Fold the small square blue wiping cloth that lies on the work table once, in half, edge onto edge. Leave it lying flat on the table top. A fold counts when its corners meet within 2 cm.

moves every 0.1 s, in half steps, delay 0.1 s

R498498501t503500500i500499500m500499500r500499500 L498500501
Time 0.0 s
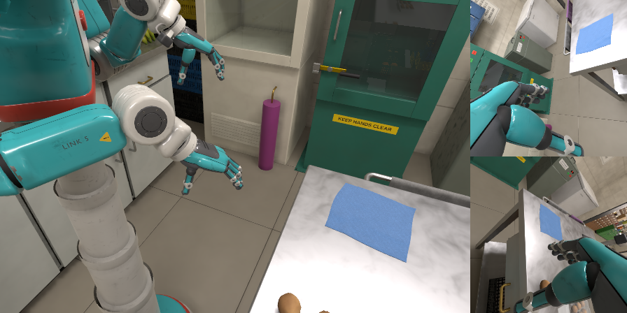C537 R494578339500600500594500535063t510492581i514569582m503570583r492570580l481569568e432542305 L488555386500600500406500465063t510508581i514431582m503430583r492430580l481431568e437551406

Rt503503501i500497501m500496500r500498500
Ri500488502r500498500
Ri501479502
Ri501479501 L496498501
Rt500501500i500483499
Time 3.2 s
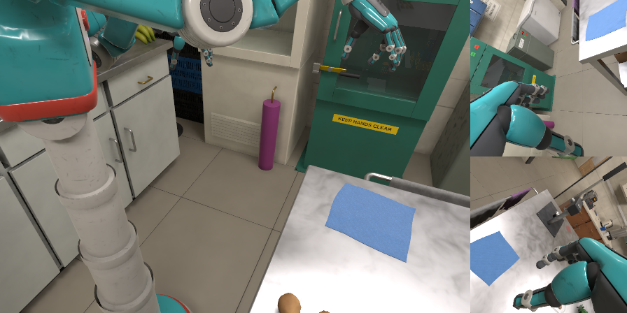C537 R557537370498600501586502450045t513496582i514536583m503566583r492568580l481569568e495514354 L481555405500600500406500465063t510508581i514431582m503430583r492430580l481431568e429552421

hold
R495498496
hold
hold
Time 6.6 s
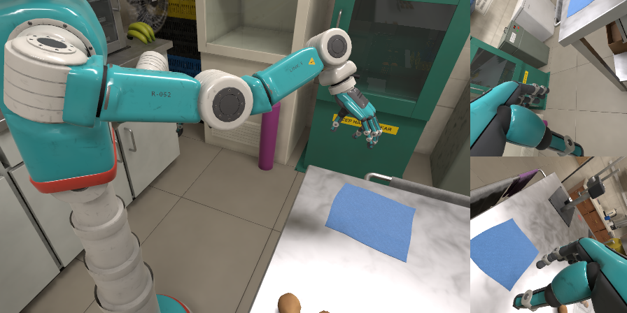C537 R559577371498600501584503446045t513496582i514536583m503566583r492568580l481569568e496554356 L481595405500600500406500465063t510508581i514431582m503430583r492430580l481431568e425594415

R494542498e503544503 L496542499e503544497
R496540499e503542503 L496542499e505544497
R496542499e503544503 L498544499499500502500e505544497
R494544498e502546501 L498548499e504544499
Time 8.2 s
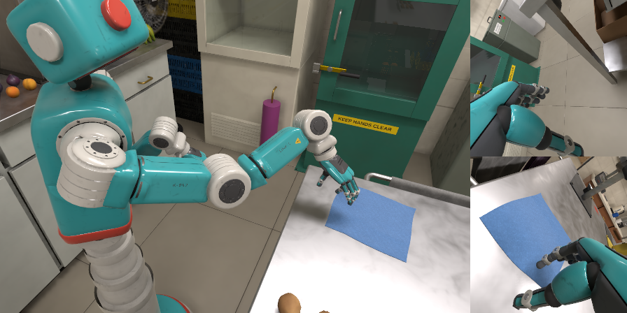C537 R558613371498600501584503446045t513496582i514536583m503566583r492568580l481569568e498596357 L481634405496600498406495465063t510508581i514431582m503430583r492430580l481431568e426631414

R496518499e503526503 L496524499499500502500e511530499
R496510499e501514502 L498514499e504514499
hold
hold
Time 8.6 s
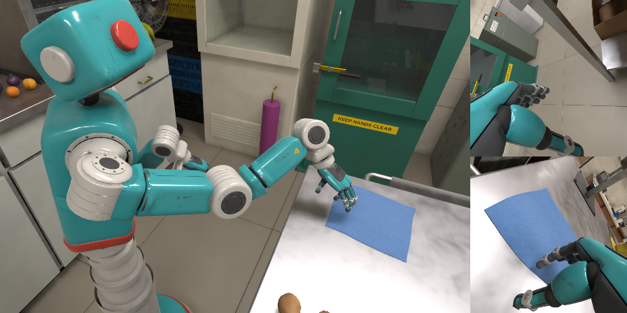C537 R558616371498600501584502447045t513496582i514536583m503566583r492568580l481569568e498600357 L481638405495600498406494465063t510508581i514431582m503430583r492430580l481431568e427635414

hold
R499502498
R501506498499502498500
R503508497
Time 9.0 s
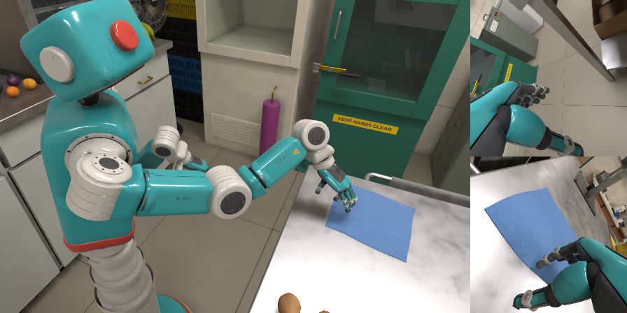C537 R559617371498600501584502446045t513496582i514536583m503566583r492568580l481569568e498600357 L481638405494600498406494465063t510508581i514431582m503430583r492430580l481431568e427635414

R505508497
R505508497499500498500
R504508499
R502508499
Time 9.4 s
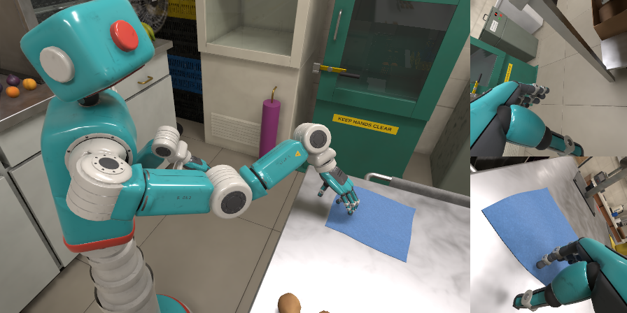C537 R561619370500600500584500446045t513496582i514536583m503566583r492568580l481569568e499599357 L481638405494600498406494465063t510508581i514431582m503430583r492430580l481431568e427635414

R499508498
R496510499
R496512499
R496498499
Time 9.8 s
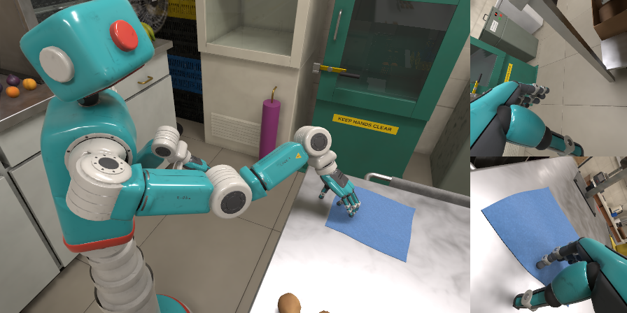C537 R561620370501600500584499446044t513496582i514535582m503566582r492568580l481569568e499599357 L480638405495600498406494465063t510508581i514431582m503430583r492430580l481431568e427635414

hold
hold
hold
hold
hold
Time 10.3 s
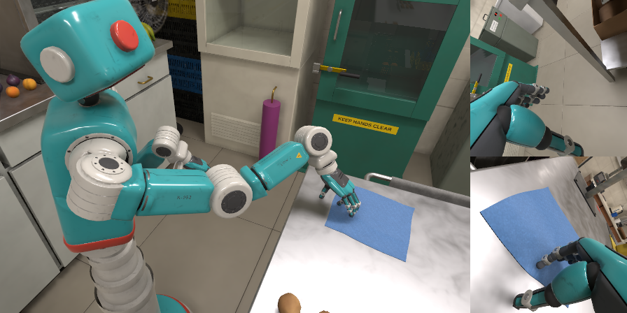C537 R561620370500600500584500446045t513496582i514535583m503566583r492568580l481569568e499599357 L481638405494600498406494465063t510508581i514431582m503430583r492430580l481431568e427635414

R494486498498500499500
R494474500
R494478500
R494490498500498500500
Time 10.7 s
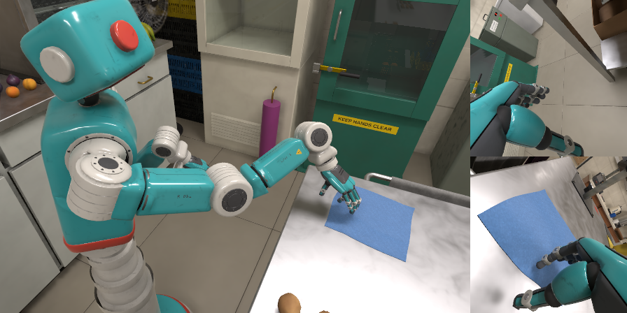C537 R561616370500600499584500446045t513496582i514535583m503566583r492568580l481569568e499598358 L481638405494600498406494465063t510508581i514431582m503430583r492430580l481431568e427635414

hold
hold
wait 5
R495500496
R496506499
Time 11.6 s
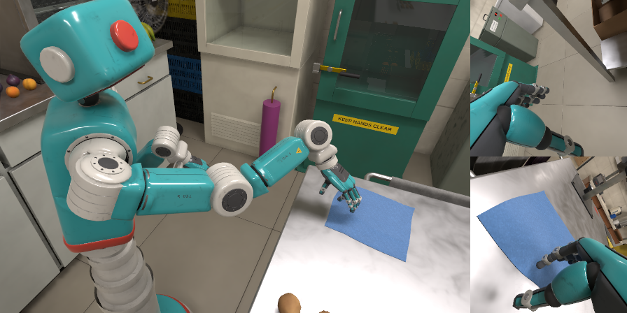C537 R561616370500600499585500447045t513496582i514535583m503566583r492568580l481569568e499598357 L481638405494600498406494465063t510508581i514431582m503430583r492430580l481431568e427635414

R496510499
R498510499502500499500
R496510499
R496512499
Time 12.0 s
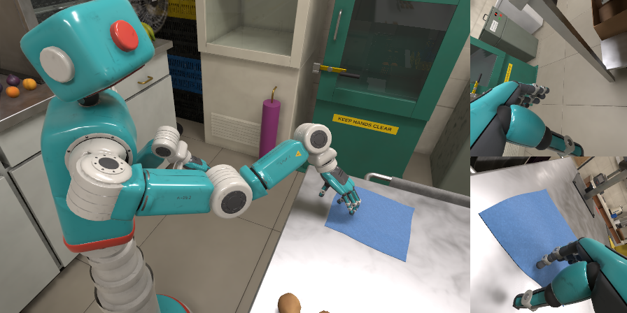C537 R561619370500600500585500447045t513496582i514535583m503566583r492568580l481569568e499600357 L481638405494600498406494465063t510508581i514431582m503430583r492430580l481431568e427635414

R496512499
R496510499
R496498499
hold
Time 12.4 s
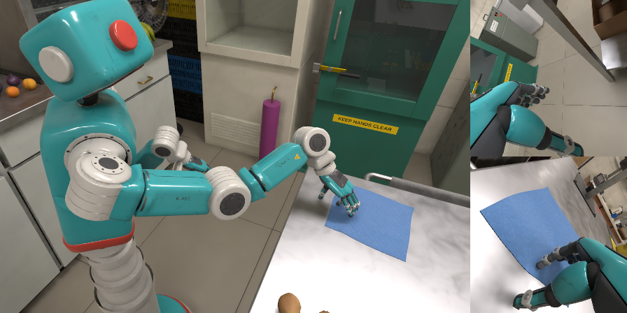C537 R561620370501600500584500447045t513496582i514535582m503566583r492568580l481569568e498600357 L481638405494600498406494465063t510508581i514431582m503430583r492430580l481431568e427635414

hold
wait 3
R496502499
R494504498
R479504492
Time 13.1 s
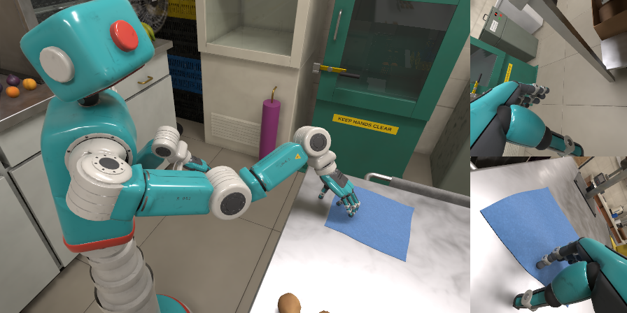C537 R561620370501600500584500447045t513496582i514535582m503566583r492568580l481569568e498600357 L481638405494600498406494465063t510508581i514431582m503430583r492430580l481431568e427635414

R461504485500498500500
R443504482500496500500
R430504482499496502500
R427504486499496502500
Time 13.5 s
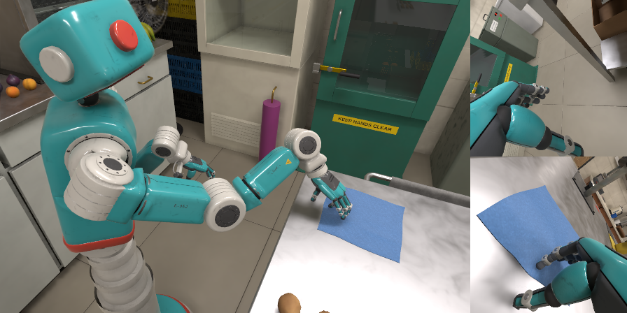C537 R553620368501600500585499448045t513496582i514535582m503566583r492568580l481569568e494611354 L481638405494600498406494465063t510508581i514431582m503430583r492430580l481431568e427635414

R429504493499494502500
R434504500499494502500
R438504507499496502500e464530519
R451504511e461524535
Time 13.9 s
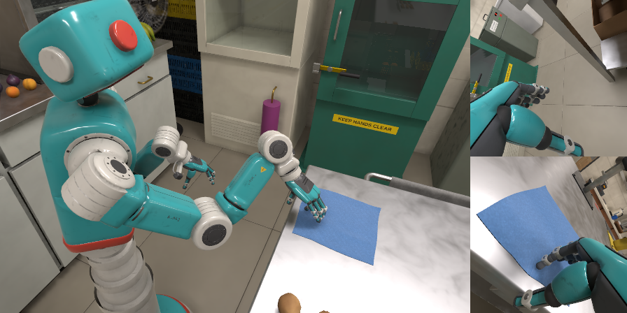C537 R539620366501600500587499451045t513496582i514535582m503566583r492568580l481569568e487619353 L481638405494600498406494465063t510508581i514431582m503430583r492430580l481431568e427635414

R464504511498498499500e466516532
R477502506493498488500e477516506
R487500503488498476500e484520483
R494500500483498470500e486520475
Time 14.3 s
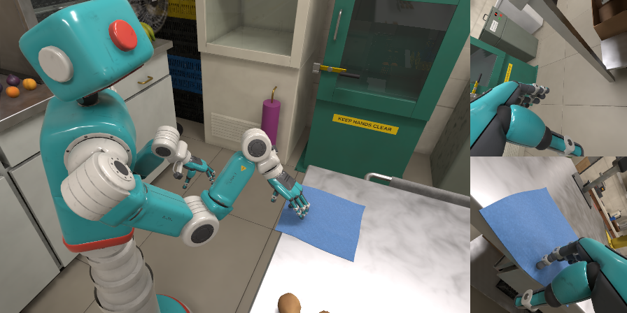C537 R533620368507600497588492452045t513496582i514535582m503566583r492568580l481569568e482622355 L481638405494600498406494465063t510508581i514431582m503430583r492430580l481431568e427635414

R494500500482496468500
R493500502482496468500
R495502503484498467500
R495502503484498467500
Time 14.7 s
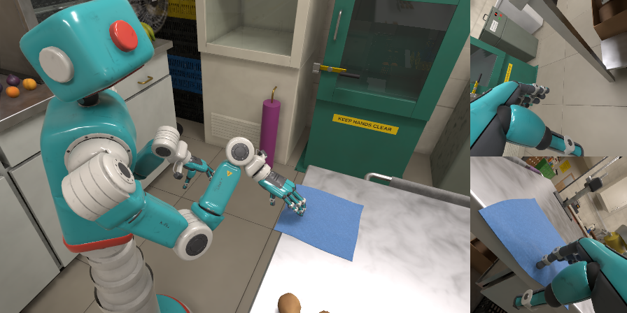C537 R533620368530594485584467457045t513496582i514535583m503566583r492568580l481569568e478627351 L481638405494600498406494465063t510508581i514431582m503430583r492430580l481431568e427635414

R496502501482496468500
R496504501482496468500
R496504501484498468500
R496504501484498468500
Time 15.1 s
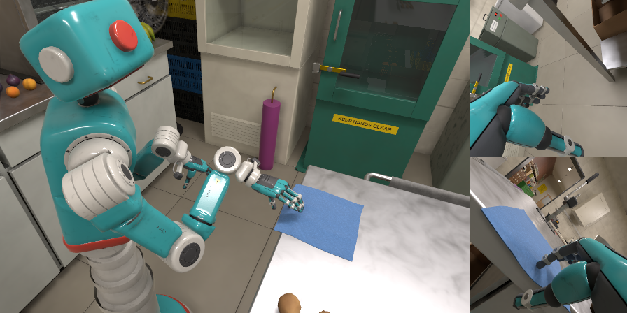C537 R533621368551582475574443464045t513496582i514535583m503566583r492568580l481569568e474629345 L481638405494600498406494465063t510508581i514431582m503430583r492430580l481431568e427635414

R496504501484496468500
R496504499489498480500
R498502499496500493500
hold
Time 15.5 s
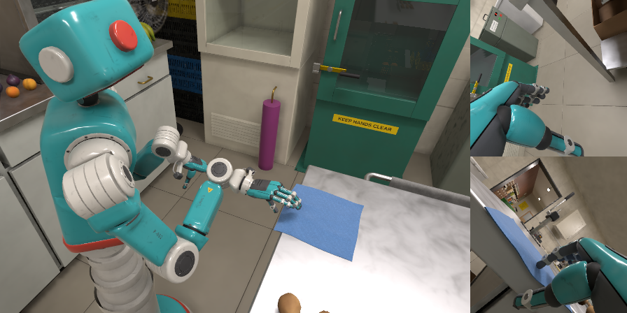C537 R533621368565569469563428471045t513496582i514536583m503566583r492568580l481569568e473630342 L481638405494600498406494465063t510508581i514431582m503430583r492430580l481431568e427635414

hold
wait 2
Rt500505500
Rt500515500
Rt500524500
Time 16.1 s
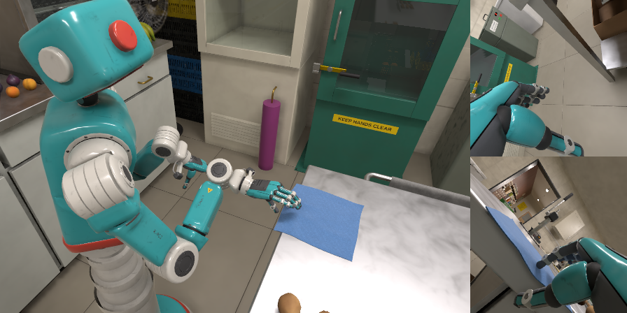C537 R533621369565569469563428471039t513502583i514536583m503566583r492568580l481569568e473630342 L481638405494600498406494465063t510508581i514431582m503430583r492430580l481431568e427635414

Rt501532497
hold
Rt501514497
hold
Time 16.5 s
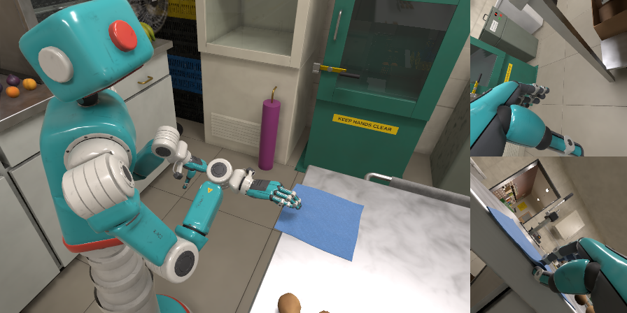C537 R533621369565569469563428471014t513528581i514538583m503566583r492568580l481569568e473630342 L481638405494600498406494465063t510508581i514431582m503430583r492430580l481431568e427635414

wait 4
R500498500
hold
hold
hold
R510480494507506512500
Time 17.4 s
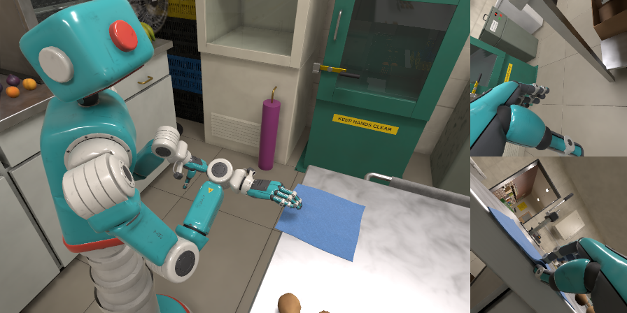C537 R533621369565570469563428471013t513529581i514538583m503566583r492568580l481569568e473630342 L481638405494600498406494465063t510508581i514431582m503430583r492430580l481431568e427635414

R522460488514512525500
R532450484518510532500
R537450479517504534500e556460528
R550452470517500534500
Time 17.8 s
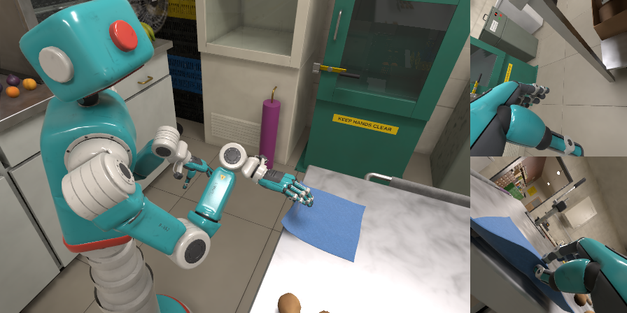C537 R539613366547585474574447460013t513529581i514538583m503566583r492568580l481569568e481625349 L481638405494600498406494465063t510508581i514431582m503430583r492430580l481431568e427635414

R562458464519500535500
R572474458519500535500
R575494457520500533500
R570514459520500533500
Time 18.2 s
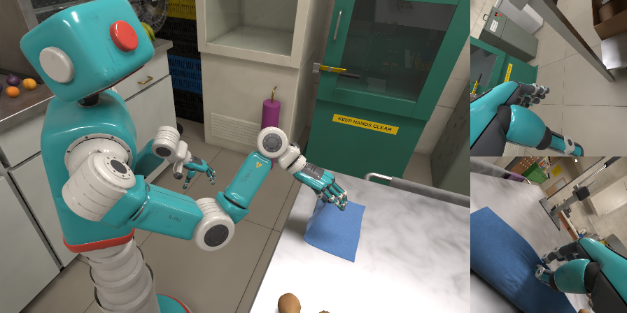C537 R554608358524596487585473454013t513529581i514538583m503566583r492568580l481569568e493613351 L481638405494600498406494465063t510508581i514431582m503430583r492430580l481431568e427635414

R560528463520500533500
R546536471517500534500
R533538480516500532500
R517532490511500520500
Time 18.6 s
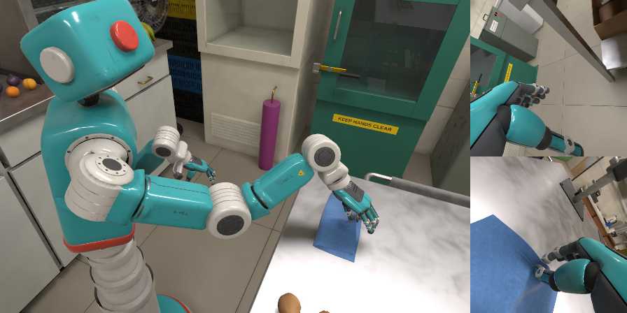C537 R564615353500600500588500453013t513529581i514538583m503566583r492568580l481569568e500601349 L481638405494600498406494465063t510508581i514431582m503430583r492430580l481431568e427635414

R505524495
R499516498
R497510497500500500500
R496506499
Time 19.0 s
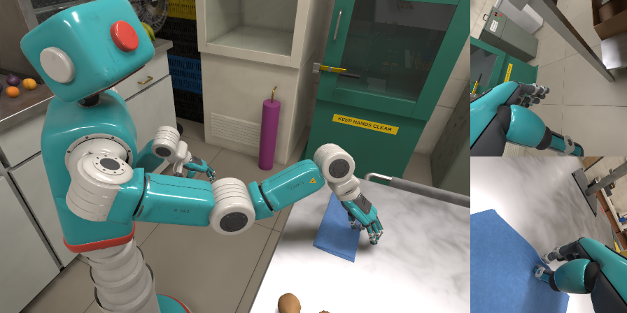C537 R565619352496600502588504452013t513529581i514538583m503566583r492568580l481569568e501601349 L481638405494600498406494465063t510508581i514431582m503430583r492430580l481431568e427635414

hold
hold
hold
Rt496476501i500518499m500490500r500490500l500489504
Rt495457498i499535497m500501500r500499500l500498501
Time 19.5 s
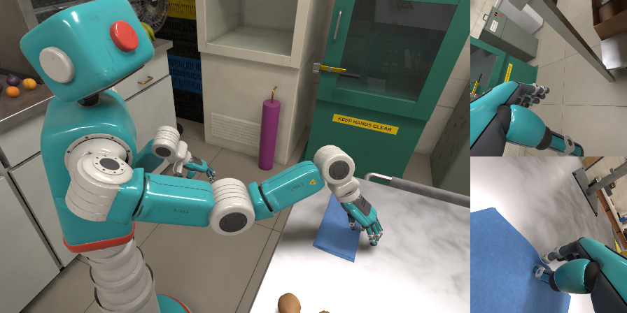C537 R565619352496600502588504452016t513526582i514540583m503564583r492565580l481566569e501601349 L481638405494600498406494465063t510508581i514431582m503430583r492430580l481431568e427635414

Rt496461498i499538494
Rt499483498i499530492l501503499
Rt501500500i500511495l500501500
Ri501494503
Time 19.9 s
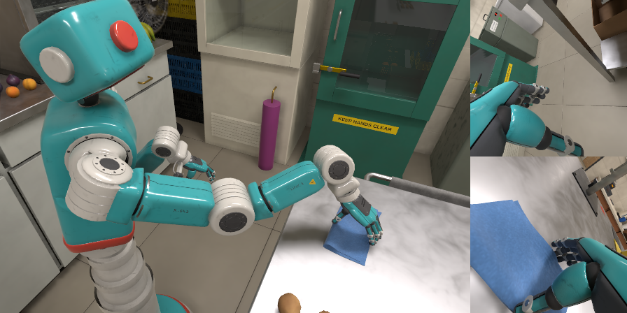C537 R565619352496600502588504452063t509492581i513580577m503566583r492567580l482566569e501601349 L481638405494600498406494465063t510508581i514431582m503430583r492430580l481431568e427635414

R496496499i501488505
R496494499i500489504
R496478501499500498500t500501500i500494502
R491454502497500495500
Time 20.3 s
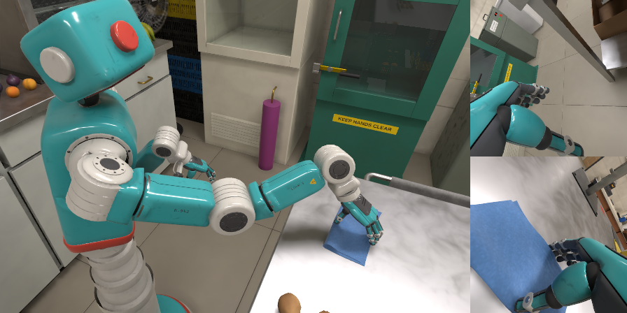C537 R565618352497600502588504452062t510495582i514567582m503567583r492567580l481566569e501600349 L481638405494600498406494465063t510508581i514431582m503430583r492430580l481431568e427635414

R481430509496500493500
R466412517496500491500
R447410527494500490500
R429420538494500492500
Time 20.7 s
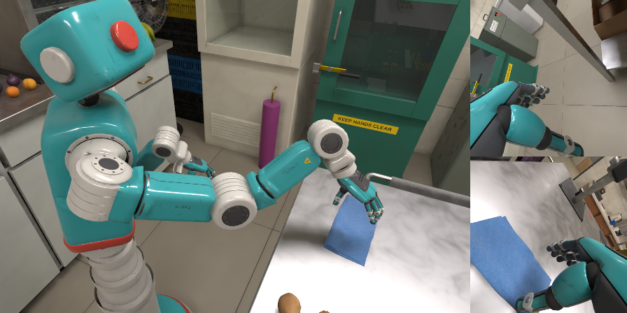C537 R559602355503600498588497452061t510495582i514566583m503567583r492567580l481566569e501598351 L481638405494600498406494465063t510508581i514431582m503430583r492430580l481431568e427635414

R424438543494500492500e487506540
R429458538496500491500e474512561
R447478527498500493500e471510558
Re483502532
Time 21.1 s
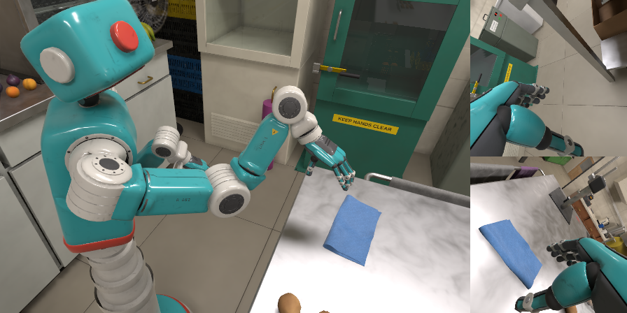C537 R546592362509599496588490453061t510495582i514566583m503567583r492567580l481566569e496601362 L481638405494600498406494465063t510508581i514431582m503430583r492430580l481431568e427635414

R491498502
hold
hold
hold
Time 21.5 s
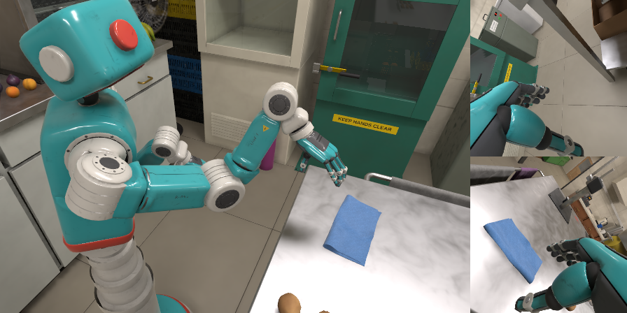C537 R545592363509599495588490453061t510495582i514566583m503567583r492567580l481566569e496601363 L481638405494600498406494465063t510508581i514431582m503430583r492430580l481431568e426635414

hold
hold
hold
hold
